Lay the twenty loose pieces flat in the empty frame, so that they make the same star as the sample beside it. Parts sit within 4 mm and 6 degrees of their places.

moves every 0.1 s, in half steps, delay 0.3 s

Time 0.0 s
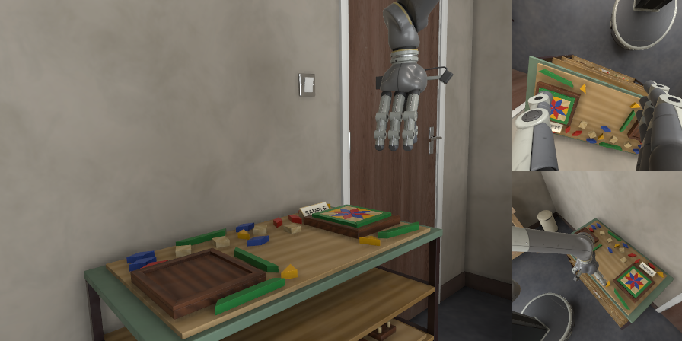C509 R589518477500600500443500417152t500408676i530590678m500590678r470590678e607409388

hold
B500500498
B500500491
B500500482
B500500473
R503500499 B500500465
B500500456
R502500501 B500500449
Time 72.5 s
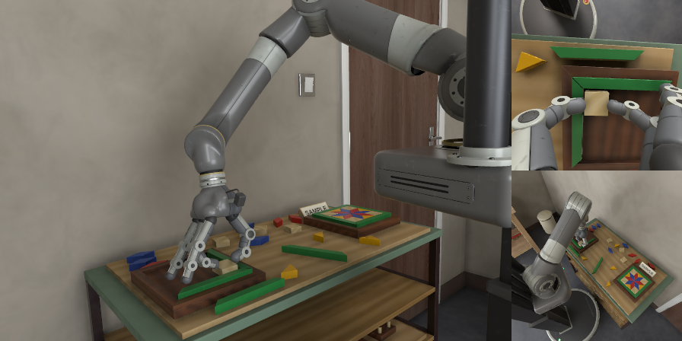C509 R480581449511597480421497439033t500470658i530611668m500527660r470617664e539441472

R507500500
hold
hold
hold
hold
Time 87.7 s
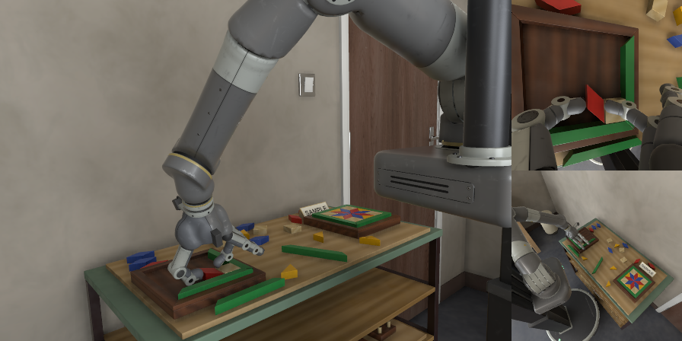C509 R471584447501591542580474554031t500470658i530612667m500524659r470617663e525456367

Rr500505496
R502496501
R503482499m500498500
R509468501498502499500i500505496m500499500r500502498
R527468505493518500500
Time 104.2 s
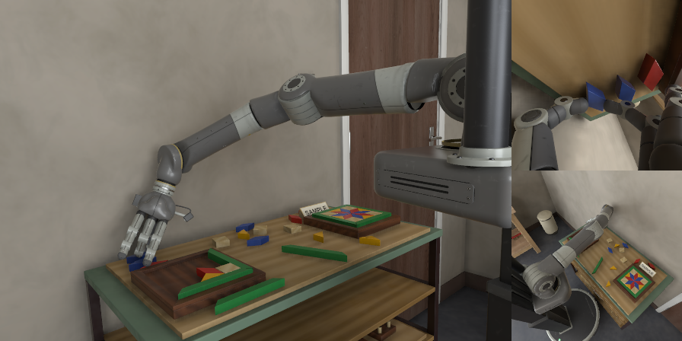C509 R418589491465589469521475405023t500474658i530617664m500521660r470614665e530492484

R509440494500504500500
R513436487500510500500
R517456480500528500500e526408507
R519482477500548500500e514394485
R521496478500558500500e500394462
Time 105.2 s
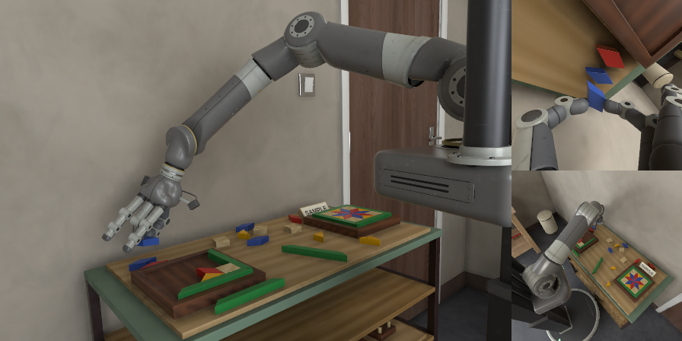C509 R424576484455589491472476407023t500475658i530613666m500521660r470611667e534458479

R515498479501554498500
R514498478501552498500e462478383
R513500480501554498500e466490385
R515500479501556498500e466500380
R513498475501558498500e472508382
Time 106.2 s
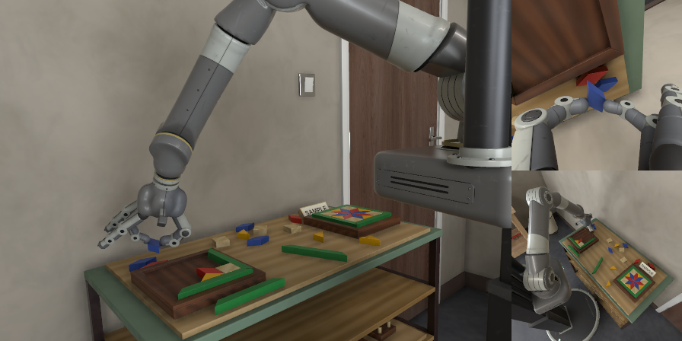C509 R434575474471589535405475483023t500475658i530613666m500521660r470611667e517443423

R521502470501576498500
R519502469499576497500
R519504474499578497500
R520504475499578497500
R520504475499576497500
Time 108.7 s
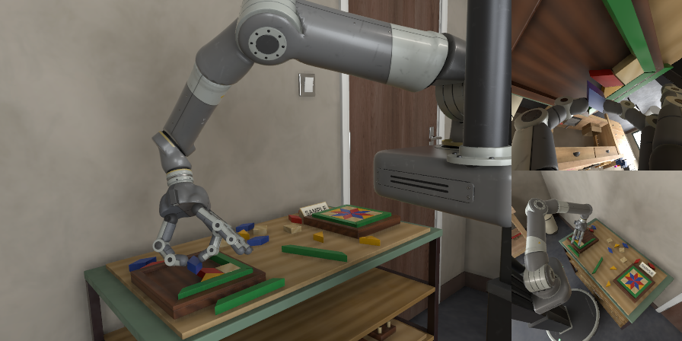C509 R464577441517590459597477490023t500475658i530613666m500521660r470611667e508465406

hold
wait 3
R500500500501496498500
R497504501508490495500
R497508501509490494500
R498510499505494496500
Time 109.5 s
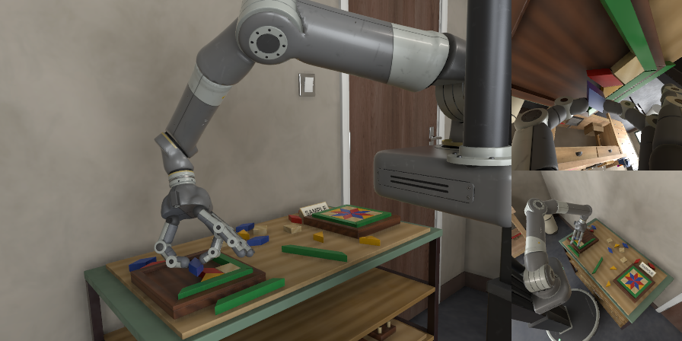C509 R465577441517590459597477489023t500475658i530613666m500521660r470611667e508464405

R501510503
R503510502
R502510501
R500512500
R500512500e499512494
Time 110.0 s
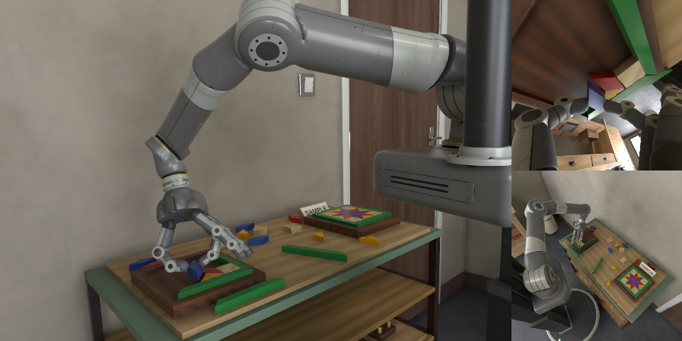C509 R464580441522591464596474494023t500475658i530613666m500521660r470611667e508467404

R500510500
R503504499
R507502500
R507504500
R506504499
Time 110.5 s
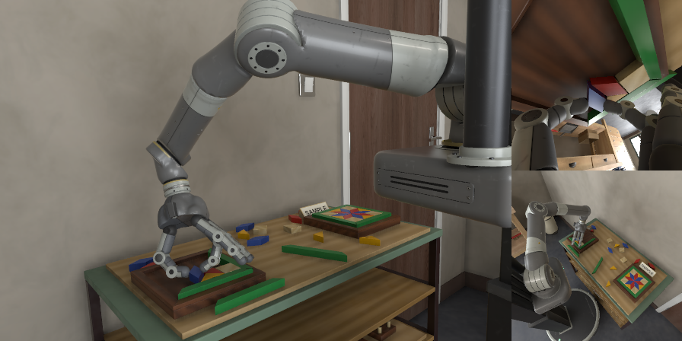C509 R464583441522591464596474493023t500475658i530613666m500521660r470611667e507470403

hold
hold
hold
hold
hold
Rm500499500
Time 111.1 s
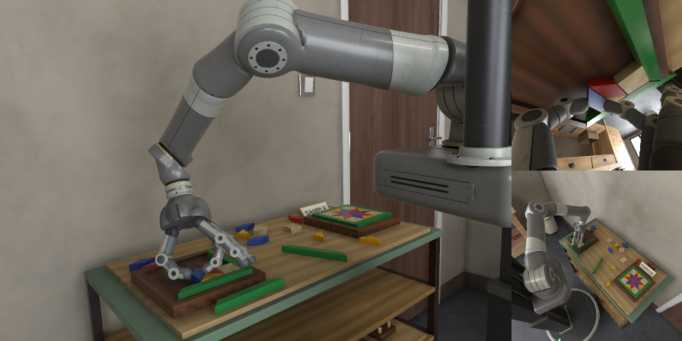C509 R466583441522591464596474493023t500475658i530613666m500521660r470611667e507470403

Rt500501500
Rt500499500m500501500
Rt500497500m500503500
Rt500496500m500504500
Rt500494500i500501499m500507500r500502499
Rt500492500i500506495m500512500r500507495
Rt500494500i500508493m500511501r500510493
Ri500508493m500505501r500510492
Ri500506495m500501500
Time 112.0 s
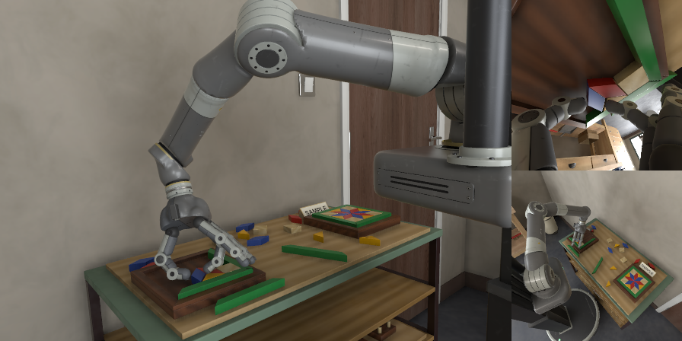C509 R466583441522591464596474493032t500470658i530614666m500526660r470612667e507470403

Ri500504497m500499500r500503497
Rr500505496
R501492503r500503497
R501474506r500504496
R507462516502496501500r500502498
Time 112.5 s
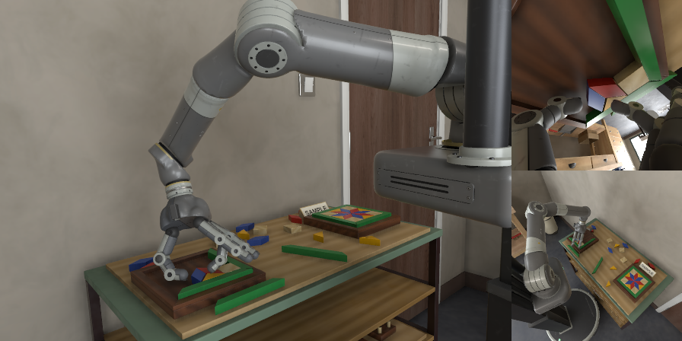C509 R466583441522591464596474493045t500465658i530624657m500533660r470620661e507470403

R516466543503484502500
R526480572507470504500
R533492595507458507500
R538498606508448510500
R539502611509444512500e502488532
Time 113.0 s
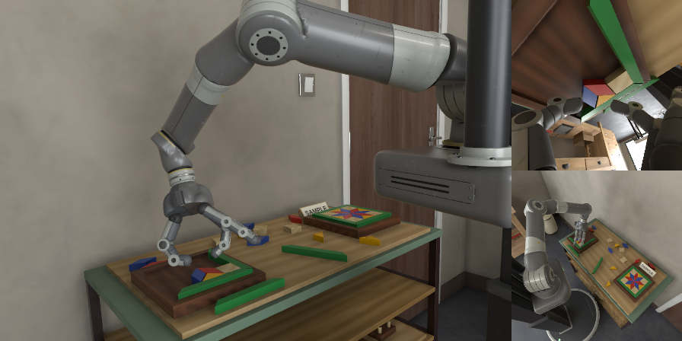C509 R468577448524592468597475501044t500465658i530624657m500533660r470625657e508465404

R540502614510442514500
R541502612508444514500
R541502612508444514500
R540502614507444516500
R539502611504444517500
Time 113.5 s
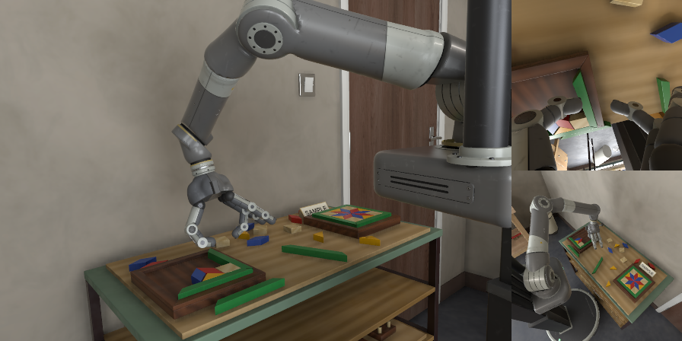C509 R479577479524596488586484548044t500465658i530624657m500533660r470625656e509461414

R543502613502444515500
R543502613500446514500
R541502612499448516500e533482595
R539500609498450515500
R534498597496454514500
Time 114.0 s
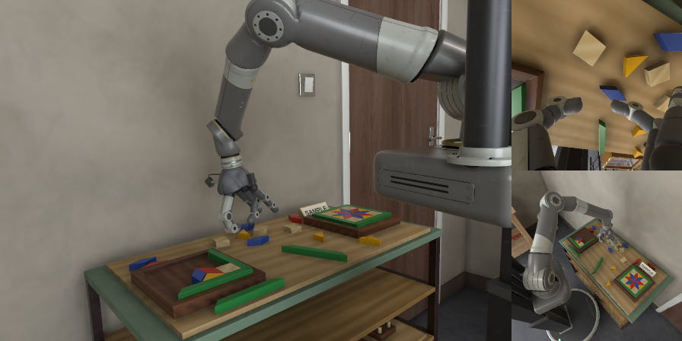C509 R490578510513599501551493586044t500465658i530624657m500533660r470625656e513453433

R528498581495464511500
R521498560499478506500
R514498539501490503500
R506498518
hold
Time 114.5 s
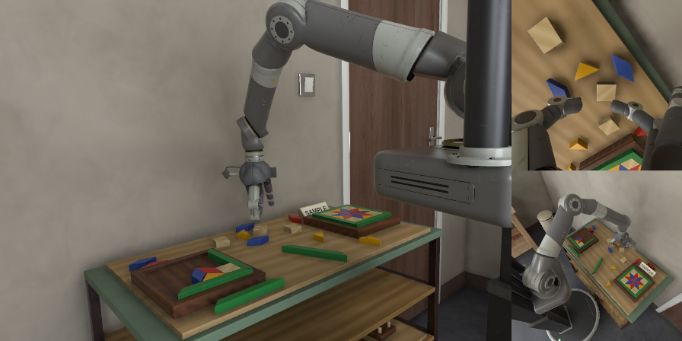C509 R499578537501600500512500599044t500465658i530624657m500533660r470625656e524451459

hold
R500500500
hold
hold
hold
R500516500
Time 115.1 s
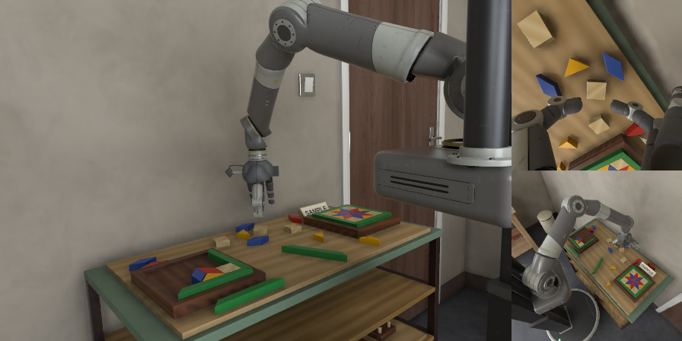C509 R500577540500600500510500600044t500465658i530624657m500533660r470625656e526451463

R500532500
R500540500
R499536502
R500532500
R500524500
R500514500
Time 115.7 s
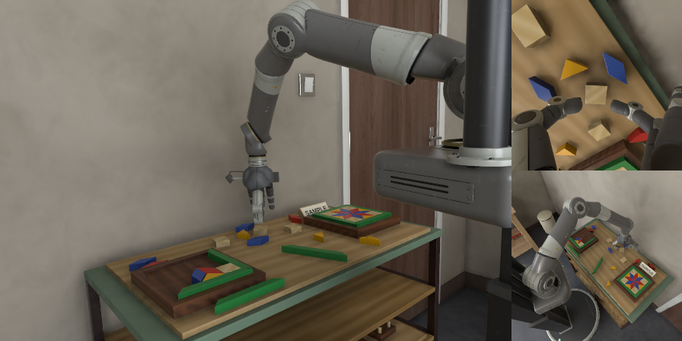C509 R500583540500600500510500600044t500465658i530624657m500533660r470625656e525455465

R500504500499502502500
hold
hold
hold
Rt500506500m500495500
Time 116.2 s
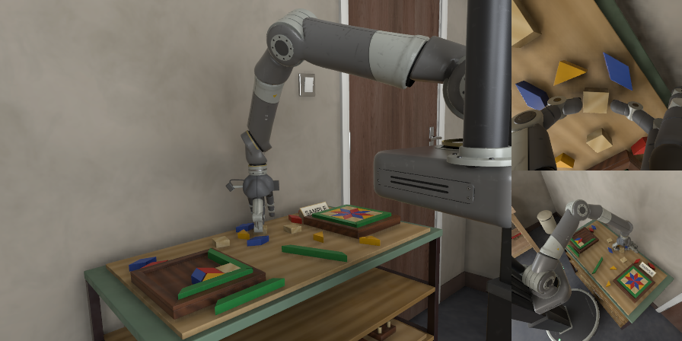C509 R500589540500600500510500599044t500465658i530624657m500533660r470625656e524459467

Rt500508500
Rt500506500m500495500
Rt500499500m500495500
Rt500500499i500499501m500497499r500497502
Ri500496503r500493506
Rt500503499i500495504m500498499r500493506
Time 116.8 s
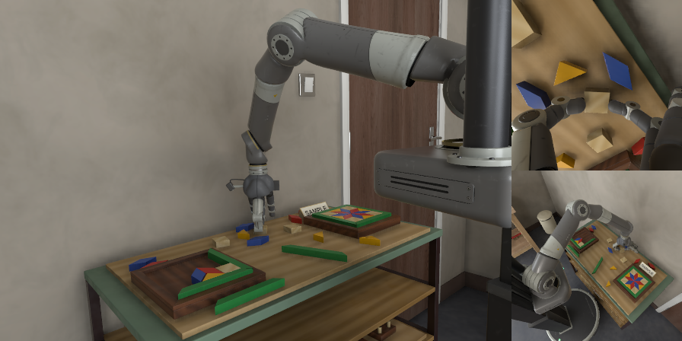C509 R500589540500600500510500599034t500471658i530624657m500528660r470625656e524458467

Ri500495504r500494505
Ri500492506r500492506
Ri500492506
R500490500r500495504
R500472500i500496502
R499452494
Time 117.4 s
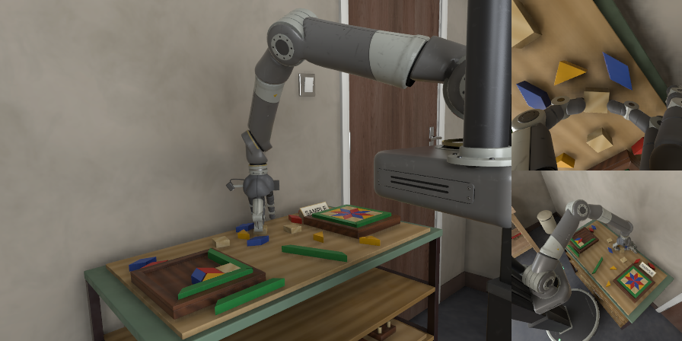C509 R500589540500600500510500599033t500470658i530618663m500527660r470616664e524458467

R497436486e502460471
R485442463500494500500m500497499r500500499
R471466428501486498500
R464488402501480498500i500500501r500499500
R460496393500478500500
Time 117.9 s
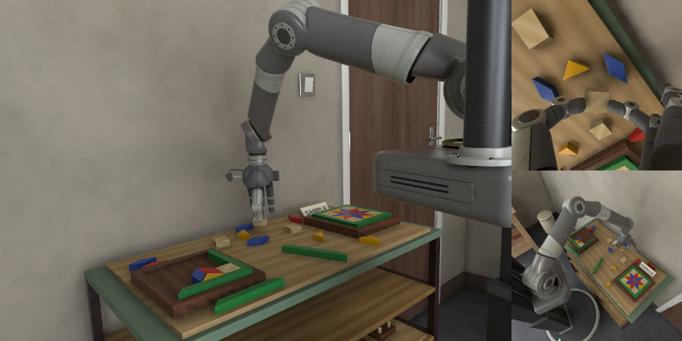C509 R500579539499600500510500599033t500470658i530610667m500527660r470611668e525452463

R460500393498478499500
R462500394498478499500
R460500393500476500500
R460500393500476500500
R462500394499476497500
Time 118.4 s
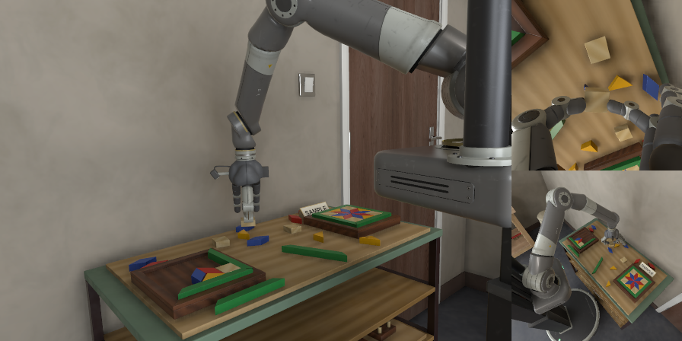C509 R490574514499600501493499600033t500470658i530611668m500527660r470610668e524441446

R461500396498476499500e495490436
R461500396500478500500e497492437
R462500394500478500500
R460500393500476500500
R461500396500476500500
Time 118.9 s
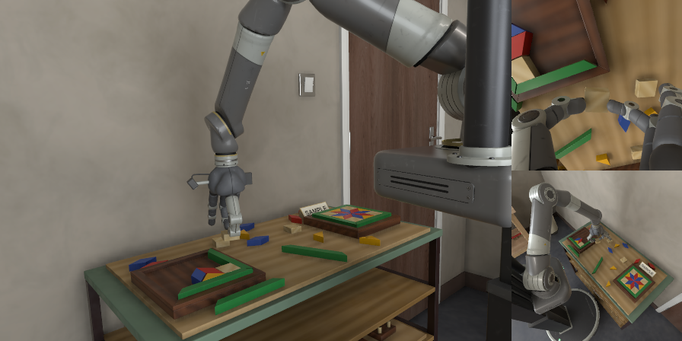C509 R479574485500600501470499595033t500470658i530610668m500527660r470610668e523435429

R461500396498478499500
R463500397500478500500
R466502406500480500500
R471502418499482502500
R477506439499488502500
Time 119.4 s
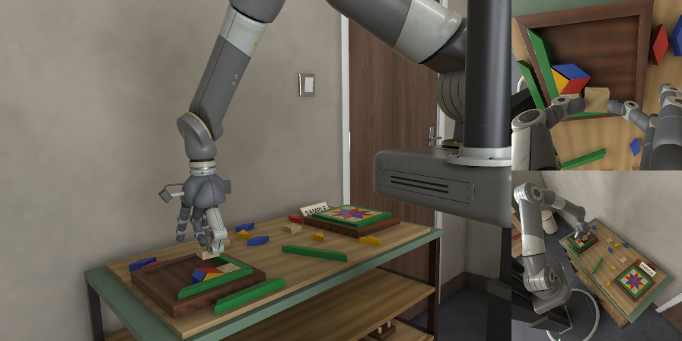C509 R468574455500600501450499586033t500470658i530610668m500527660r470610668e523434413

R483512454500494500500
R490512470
hold
R500500500
hold
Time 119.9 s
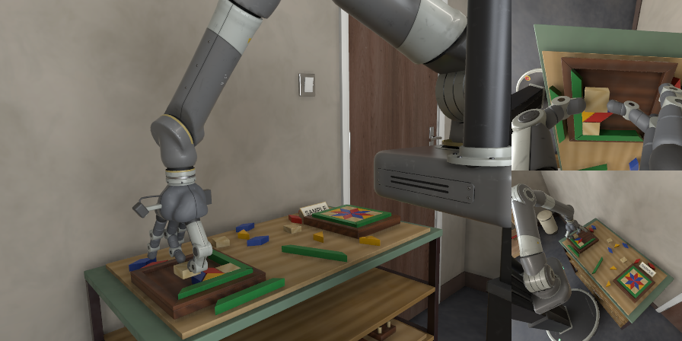C509 R461576435499600501438499579033t500470658i530610668m500527660r470610668e523436403

hold
hold
hold
hold
R500502500
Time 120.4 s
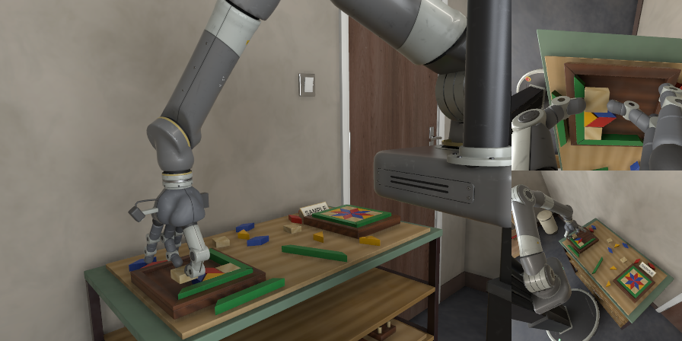C509 R460577433499600501438499578033t500470658i530610668m500527660r470610668e522437403

R500506500
R500510500500502500500
R500510500
R499510502e494508494
R499510502
R500510500
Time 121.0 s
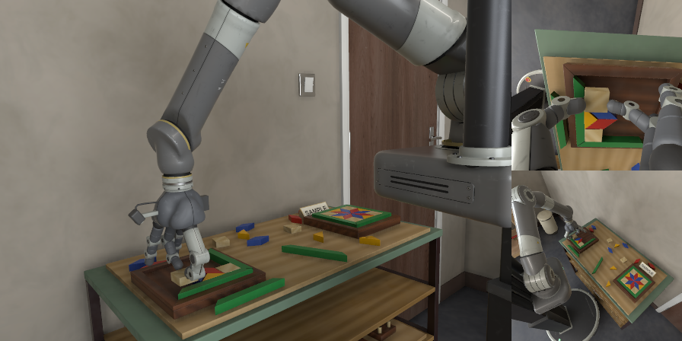C509 R460579433500600501439499579033t500470658i530610668m500527660r470610668e522437403

R500510500
R500510500
R503510499
R504506500
R507500500
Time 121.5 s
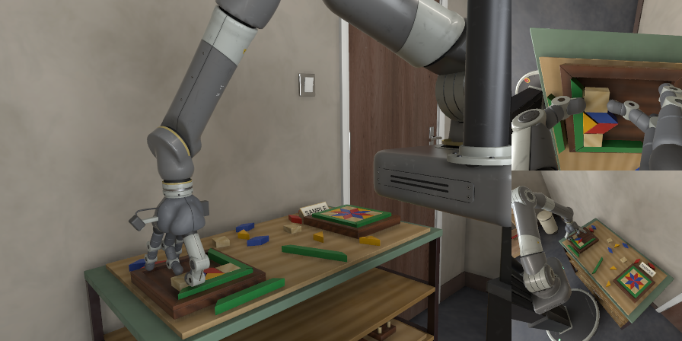C509 R460581433499600501439499579033t500470658i530610668m500527660r470610668e520440402

R507500500
R504500500
hold
R502500501
hold
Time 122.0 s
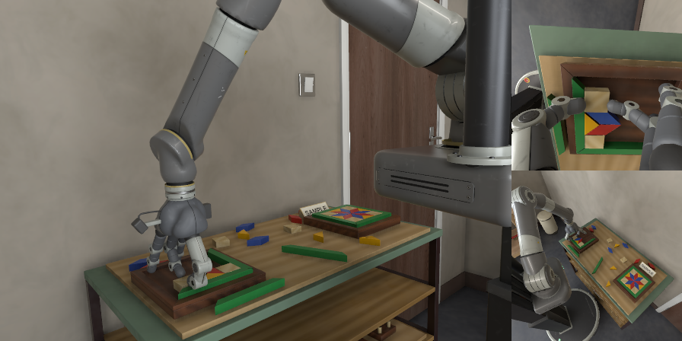C509 R461583433499600501439499579033t500471658i530610668m500527660r470610668e520440402

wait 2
Rt500501500m500498500
Rt500501500m500499500
Rt500499500m500501500
Rt500497500m500503500
Rt500495500m500505500
hold
Rt500496500
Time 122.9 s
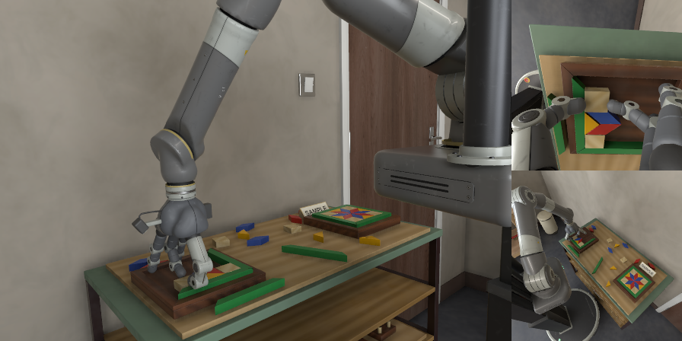C509 R461583433499600501439499579033t500471658i530610668m500527660r470610668e520440402

Rt500497500
Rt500498500
Rt500499500
hold
R500498500
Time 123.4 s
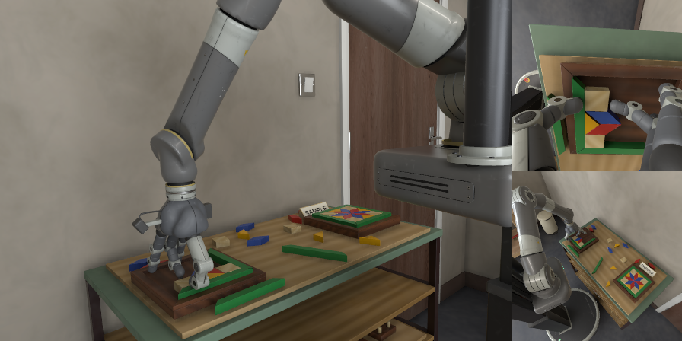C509 R461583433499600501439499579043t500465658i530610668m500532661r470610668e520440402

R502492504
R508480514i500505496r500505496
R515474533500498500500i500510493r500510493
R525482555500496500500i500511492r500510493
R534492575500494500500i500508493r500509493
R540498591502490501500i500504496r500506496
R544498600502490501500i500503497
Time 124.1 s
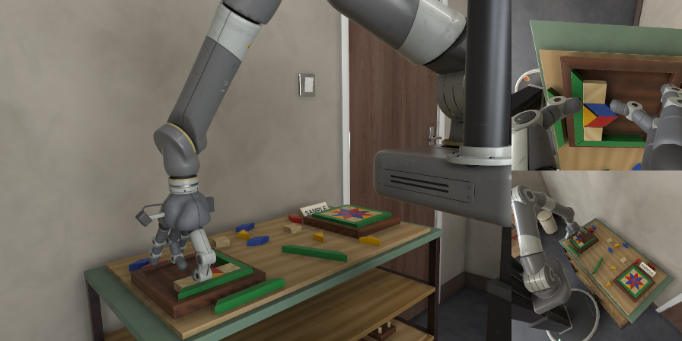C509 R463579437499600501438498579044t500465657i530615665m500532661r470614665e522437404

R548498605502490501500i500503498r500502498
R550500606500490500500
R547498607500490500500e513496569
R548500605502490501500e515498568
R548500605502490501500e517498572
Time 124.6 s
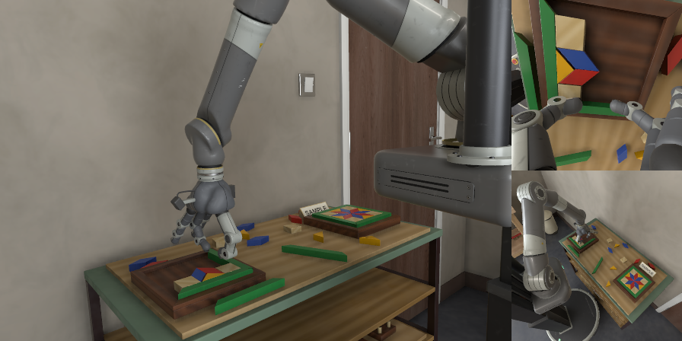C509 R474578462498600502432497573044t500465657i530624657m500532661r470624658e524432421

R546498604502490501500e520500571
R546500604501490503500e521504569
R544500596501492503500e521506565
R538498583502494501500
R531498568502494501500
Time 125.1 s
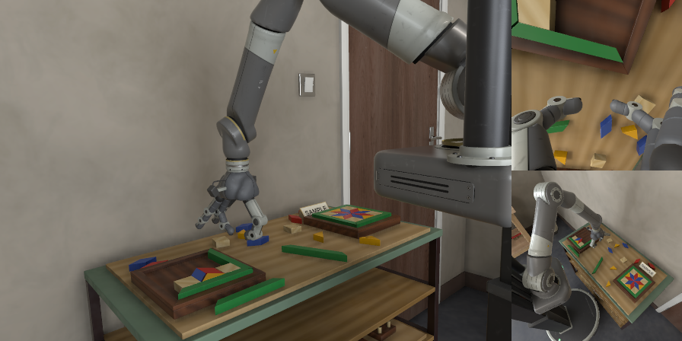C509 R487578491497600503425496566044t500465657i530625657m500532661r470624657e529432442

R522498551
R517500534500498500500
R507500516
hold
hold
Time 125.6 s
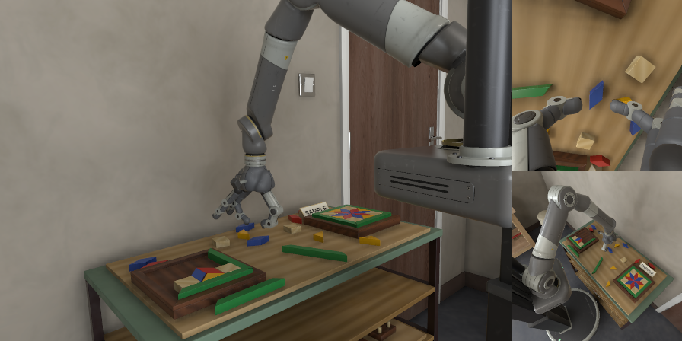C509 R497578513495600503421495561044t500465657i530625657m500532661r470624657e534433456

hold
hold
R500514500t500504500m500498499
R498528499i500498502m500496499r500498502
R500522500t500505501i500500499m500496500r500501500
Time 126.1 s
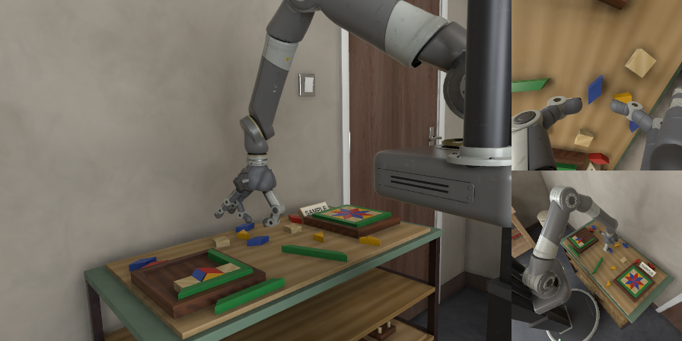C509 R498578515496600503420495560044t500465657i530625657m500532661r470624657e534434457

R500508500t500502500i500499500m500498500r500500501
R501516498t500502499i500497502m500498499r500495504
R500532500501500498500t500499500i500503497m500499500r500499500
R500534500t500501499i500503497m500497499r500499501
R500524500t500502501i500507494m500499501r500506494
